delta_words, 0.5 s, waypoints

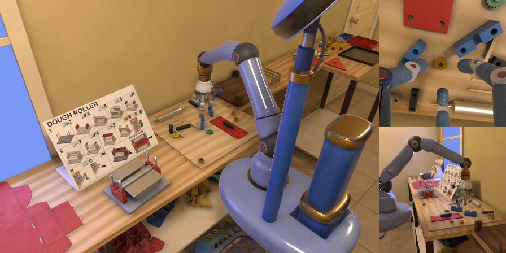R 66 821 1340, 0 100 0, -94 0 -35, 46, tips 0 -31 147, 27 15 146, -27 16 147. Base. Camera 909, 0 58 82, 100 1 0

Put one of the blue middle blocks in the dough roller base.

R right 35 down 15 away 50 cw 13 close 1t500500500i500500500m500500500 B500500500
